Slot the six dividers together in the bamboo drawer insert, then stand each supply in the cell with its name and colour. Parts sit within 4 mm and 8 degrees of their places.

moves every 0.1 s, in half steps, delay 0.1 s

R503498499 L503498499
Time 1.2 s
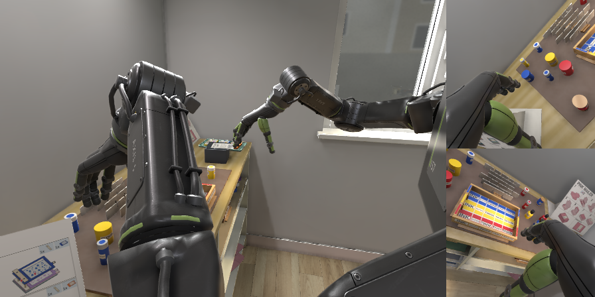C519 R523560438499600500412499548096t515488623i521606624m504606625r487607622l472604602e605543462 L458558349501600500588499452096t515512623i521394624m504394625r487393622l472396602e501541271

hold
Li501500500r500511501l500502501
Li502500500m501500500r500542494l502524507
Li502500500m502500500r502563467l506554496
Lr503551448l507561468
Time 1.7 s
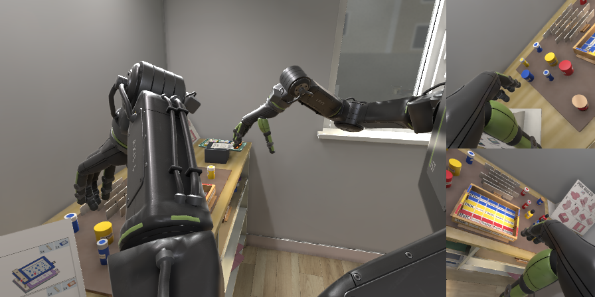C519 R523560438499600500412499548096t515488623i521606624m504606625r487607622l472604602e605543462 L458558349501600500588499452096t515512623i523395624m505394625r488438613l474424609e501541271

Lr502523457l505538455
Ll501511465
Ll500500486
Lt500499500i501501500m500501500r500499495l500499494
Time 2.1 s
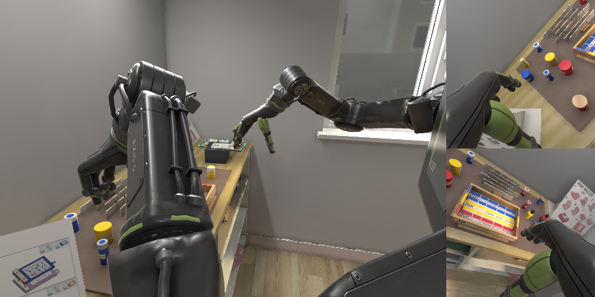C519 R523560438499600500412499548096t515488623i521606624m504606625r487607622l472604602e605543462 L458558349501600500588499452096t515512623i523394624m506394625r490461570l478462563e501541271

R509498503500498500500 Lt500488501i500515501m500512500
R523498508500494500500 Li500515501
R546496515500486500500 Lt500486501i500513500m500512500
R570496523500476500500 Lt500488500i500511500m500512500
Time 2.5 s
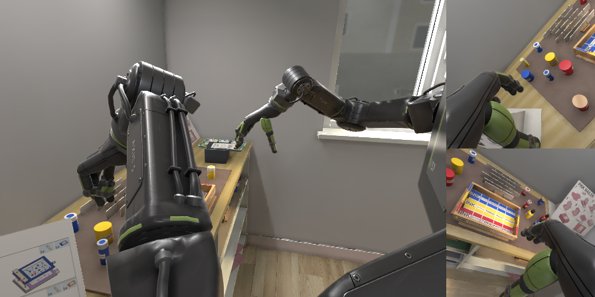C519 R527560440499600500410499543096t515488623i521606624m504606625r487607622l472604602e612543464 L458558349501600500588499452077t515500624i523410625m506406625r490460566l478461560e501541271

R587496529500470500500 Lt500487500i500512500m500512500
R597496532498468499500 Lt500488500i500512500m500512500
R595496532498470499500 Lt500489500i500512500m500512500
R591496530498470499500 Lt500490500i500512500m500512500
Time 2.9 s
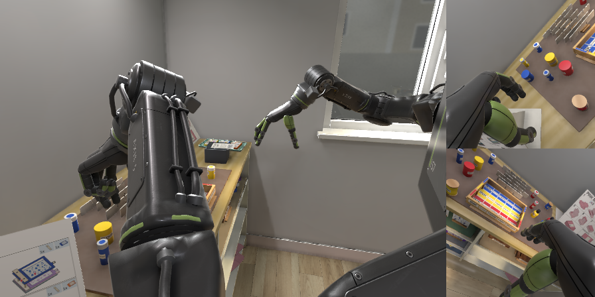C519 R547560447499600500402500522096t515488623i521606624m504606625r487607622l472604602e639536466 L458558349501600500588499452047t515485624i523425625m506421625r490460566l478461560e501541271

R571496522500476500500 Lt500491500i500512500m500512500
R548496514501484498500 Lt500491500i500511500m501512500
R525498508501492498500 Lt500490500i500505500m501511500
R509498503 Lt500490500i500504500m500506500
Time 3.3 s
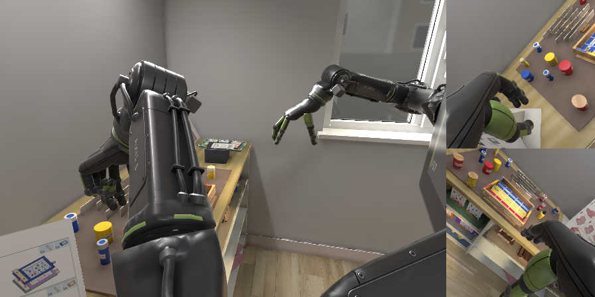C519 R558559450500600500400500509096t515488623i521606624m504606625r487607622l472604602e655528463 L458558349501600500588499452021t515473625i524438626m507436626r490460566l478461560e501542271

Lt500496500m500503500
Lt500499500i500501500
Lt500496499i500503499m500503499r500500499l501500499
Lt500498500i500500499m500501500r501500500
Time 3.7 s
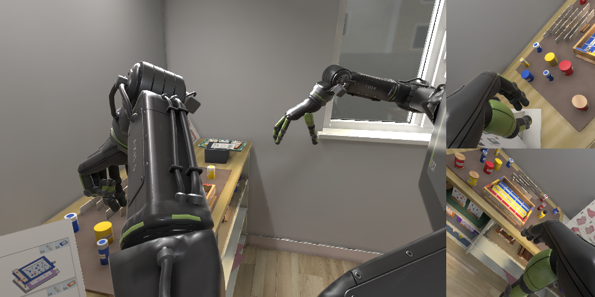C519 R558559450500600500400500509096t515488623i521606624m504606625r487607622l472604602e655527463 L458558349501600500588499452013t515468624i524440625m507440625r490460566l478461560e501541271

Li500499500r501500500
R503498497 L503496497m500499500r500500501
Li500500501r499500500
L501496496
hold
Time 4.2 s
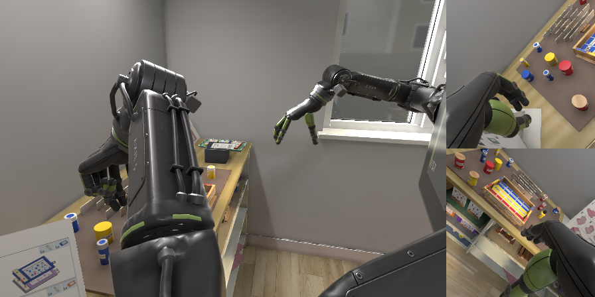C519 R558559450500600500400500509096t515488623i521606624m504606625r487607622l472604602e655527463 L458557349501600500588499452012t515467625i524439626m506440625r490460566l479461559e501541271

hold
hold
B505497499
B514492496
B523487494
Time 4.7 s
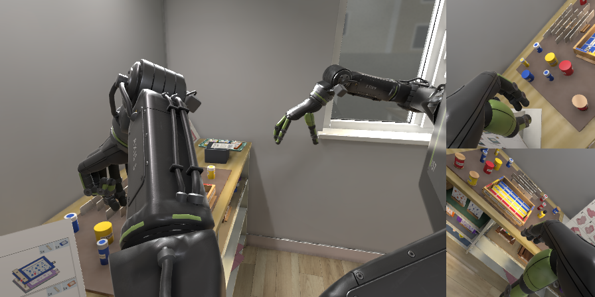C519 R558559451500600501400500509096t515488623i521606624m504606625r487607622l472604602e654527465 L458557350501600500588499452012t515467625i524440626m506440625r490460566l479461559e499541274

L497502509 B531482492
B538478490
R499500504 B545474488
B550471487
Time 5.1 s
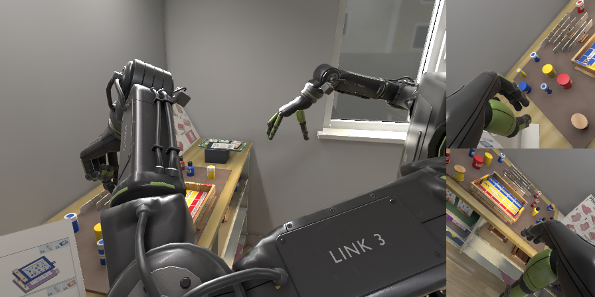C519 R552559467500600500401500512096t515488623i521606624m504606625r487607622l472604602e649527480 L449557368501600500586499449012t515467625i524440626m506440625r490460566l479461559e488541293

B554468486
B556467486
B556467486
B555467486
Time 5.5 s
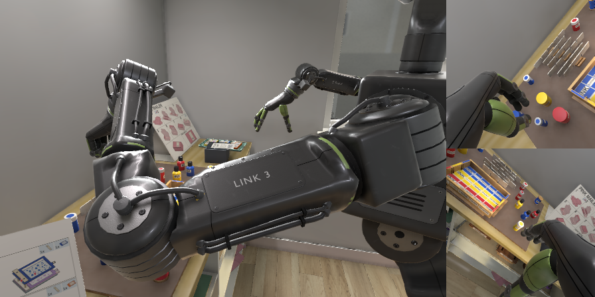C519 R545559489500600500401500515096t515488623i521606624m504606625r487607622l472604602e643527496 L438557395501600500584499446012t515467625i524440626m506440625r490460566l479461559e476541315

B552469486
B549472487
B545474488
B538478490
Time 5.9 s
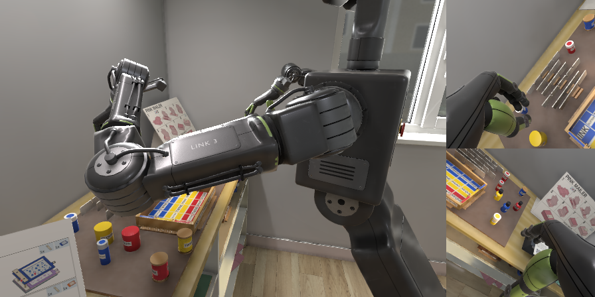C519 R538559516500600500402500519096t515488623i521606624m504606625r487607622l472604602e636527518 L428557426501600499582499443012t515467625i524440626m506440625r490460566l479461559e462541343

B531482492
B522487494
B514492496
hold
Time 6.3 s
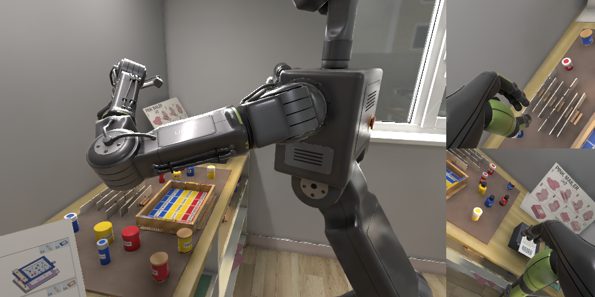C519 R534560532500600500402500522096t515488623i521606624m504606625r487607622l472604602e633527532 L421557445501600499580499440012t515467625i524440626m506440625r490460566l479461559e453541362

hold
hold
hold
hold
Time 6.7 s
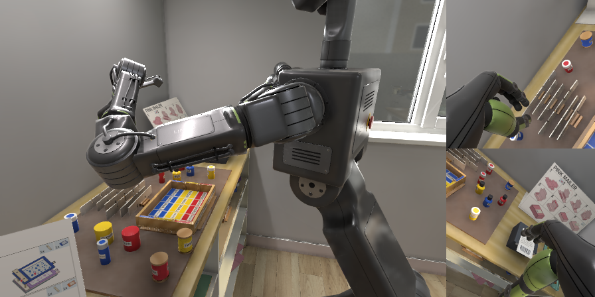C519 R535559531500600500402500522096t515488623i521606624m504606625r487607622l472604602e632527532 L422557444501600500580499440012t515467625i524440626m506440625r490460566l479461559e453541362

hold
hold
hold
hold
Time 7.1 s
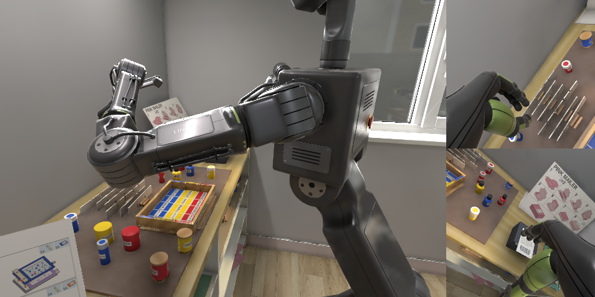C519 R534559533500600500402500522096t515488623i521606624m504606625r487607622l472604602e632527532 L421557446501600499580499440012t515467625i524440626m506440625r490460566l479461559e453541363

hold
hold
L504496501
L513492504501502504500e497486495
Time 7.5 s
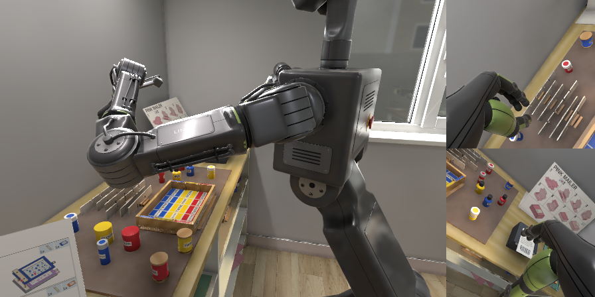C519 R534559532500600500402500522096t515488623i521606624m504606625r487607622l472604602e632527532 L421557445501600500580499440012t515467625i524440626m506440625r490460566l479461559e453541363

L525488506502502507500e496472488
L537486508502502507500e496468488
L549490506502504507500e496458486
L554496501500504506500e497450478
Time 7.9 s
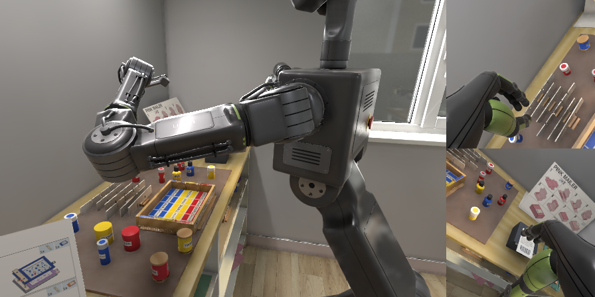C519 R534559532500600500402500522096t515488623i521606624m504606625r487607622l472604602e632527532 L427555447496600500579503439012t515467625i524440626m506440625r490460566l479461559e452534360

L557506494e499450477
L560514484e503452473
L558520477501500496500e504454468
L556526472500498494500e508462469
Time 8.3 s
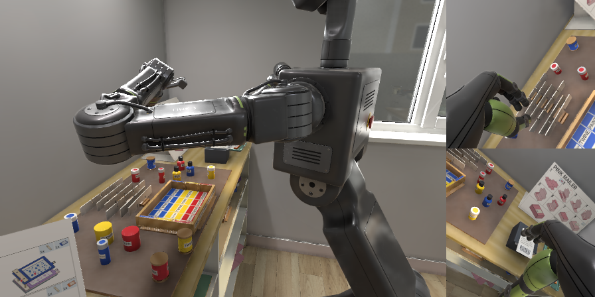C519 R534559532500600500402500522096t515488623i521606624m504606625r487607622l472604602e632527532 L439558446494600500579505438012t515467625i524440626m506440625r490460566l479461559e453524354

L547524472501498492500e509468473
L536520474498498493500e507474479
L525514481497498495500e504488489
L514504490e502490494
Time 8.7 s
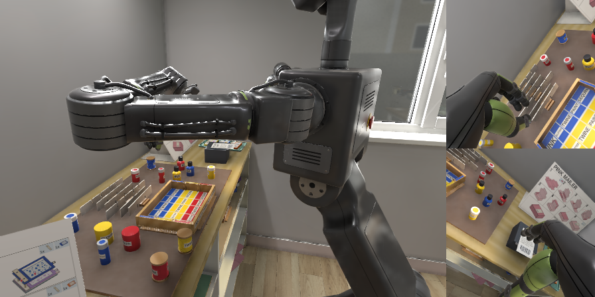C519 R534559532500600500402500522096t515488623i521606624m504606625r487607622l472604602e632528532 L449563440499600500580501440012t515467625i524440626m506440625r490460566l479461559e454518349

L504500495501500498500e501498496
L501498498e501500498
hold
hold
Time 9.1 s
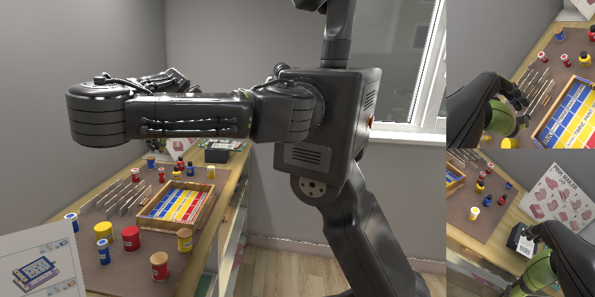C519 R534559532500600500402500522096t515488623i521606624m504606625r487607622l472604602e632527532 L450563439500600500580500440012t515467625i524440626m506440625r490460566l479461559e454518349

L489506503500496500500
L474516508500494500500
L450532517500490500500
L430544525500486500500
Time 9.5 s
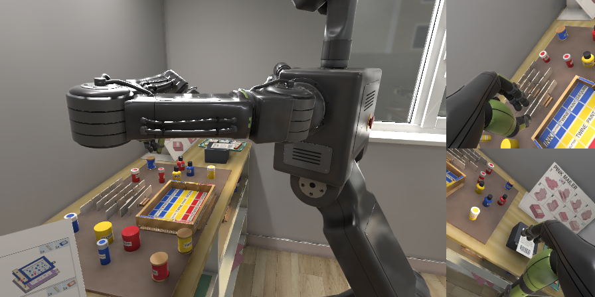C519 R534559532500600500402500522096t515488623i521606624m504606625r487607622l472604602e632527532 L446566441500600500582500443012t515467625i524440626m506440625r490460566l479461559e453520351

L420552530500482500500
L418556532500482500500
L415556533500482500500e490522547
L416554531502482501500e492520556
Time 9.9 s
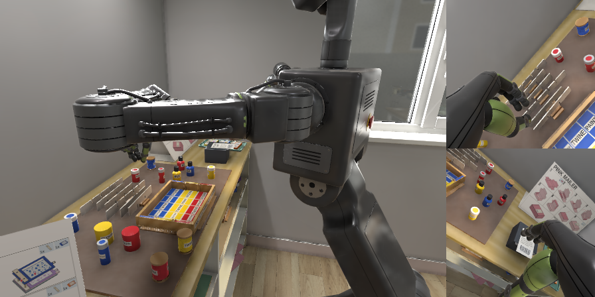C519 R534559532500600500402500522096t515488623i521606624m504606625r487607622l472604602e632527532 L428578448501600499589498453012t515467625i524440626m506440625r490460566l479461559e451525361

L416556531501482503500e494520557
L418556532501482503500
L418556532500482500500
L415554533500482500500
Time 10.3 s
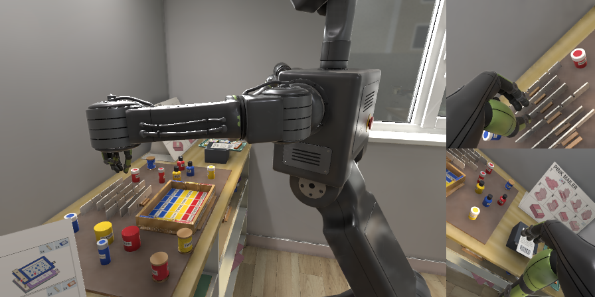C519 R534559532500600500402500522096t515488623i521606624m504606625r487607622l472604602e632528532 L410590455501600499594499466012t515467625i524440626m506440625r490460566l479461559e450530374

L420558530502482501500
L432556526501484503500
L457548515501490503500
L481536506501494503500
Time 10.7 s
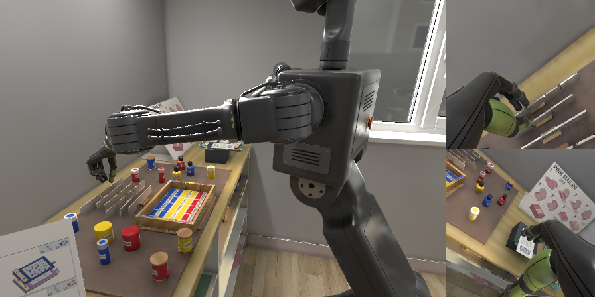C519 R534559532500600500402500522096t515488623i521606624m504606625r487607622l472604602e632528532 L395601461502600499597498476012t515467625i524440626m506440625r490460566l479461559e452536387

L494518500
hold
hold
hold
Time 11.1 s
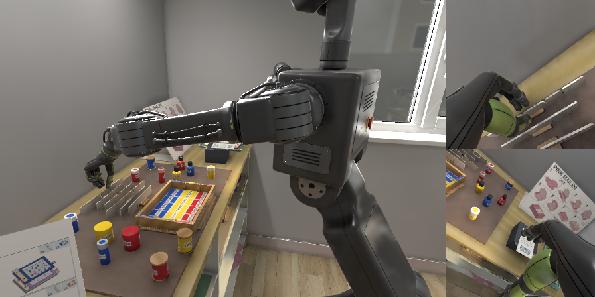C519 R534559532500600500402500522096t515488623i521606624m504606625r487607622l472604602e632527532 L392606462501600499598499479012t515467625i524440626m506440625r490460566l479461559e454539392

L494508500
L489516501
L494524500
L498528499t500494500i500506500m500505500
